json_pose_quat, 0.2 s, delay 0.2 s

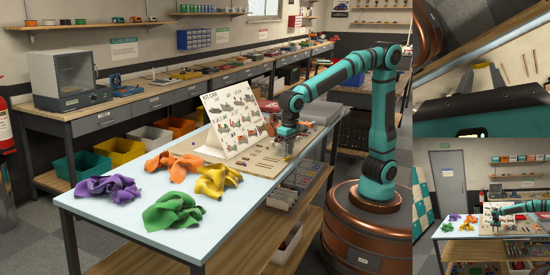R 657 218 46, 0 0 -100, 80 60 0, 36. Base. Camera 1181 1577 618, -12 -93 -33, -99 13 0
{"arm": {"position": [0.657, 0.218, 0.046], "rotation": [0.000, -0.449, -0.893, -0.001], "gripper": 0.036}, "base": [0.000, 0.000, 0.000]}

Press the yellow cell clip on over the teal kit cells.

{"arm": {"position": [0.656, 0.218, 0.032], "rotation": [0.000, -0.449, -0.893, -0.002]}}
